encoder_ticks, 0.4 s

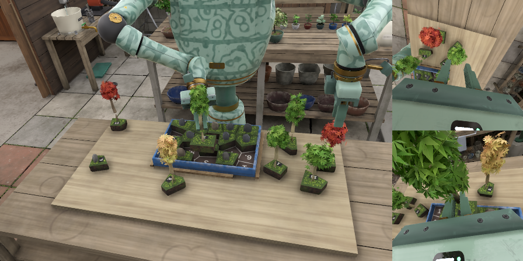R joints 84 13 -124 111 34 -87 -35, 458 8 196, 80 25 -55, 26 -96 -6, 12. L joints 92 55 -93 80 -123 106 82, 502 385 294, -1 0 -100, 100 0 -1, 32. Torso joints 516. Base. Camera 1210 227 794, -75 -24 -62, -24 97 -9
3008,2191,638,3310,2431,1055,1646,12,3092,2675,987,2964,650,3257,2978,32,516,0,0,2048

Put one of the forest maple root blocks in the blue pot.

2952,2173,613,3238,2366,1089,1656,9,3092,2676,987,2965,649,3258,2978,32,516,0,0,2048
